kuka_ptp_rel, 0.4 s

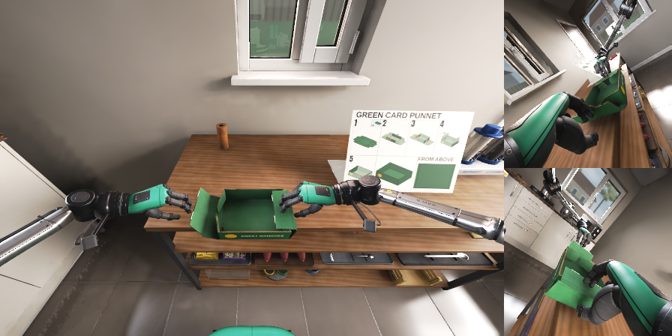R joints 64 65 -84 99 -28 43 83, 444 -122 54, 7 51 -86, 11 85 52, 40, tips 15 19 124, 24 74 125, 6 74 125, -10 41 66, -22 39 60. L joints 4 67 -15 106 132 -47 -83, 431 216 65, 19 -48 -85, -32 79 -52, 28, tips 15 -25 124, 24 -68 125, 6 -68 126, -10 -40 66, -22 -39 60. Torso joints 249. Base. Head 0 35. Camera 138 1 509, 75 0 -67, 0 -100 0

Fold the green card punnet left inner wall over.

R: PTP_REL {A1 0.05, A2 -0.02, A3 -0.02, A4 0.03, A5 -0.05, A6 -0.04, A7 0.08}
R: GRIP(24.9)
L: PTP_REL {A1 7.63, A2 -10.70, A3 -4.54, A4 -6.58, A5 -0.67, A6 -8.49, A7 -4.69}
L: GRIP(27.6)
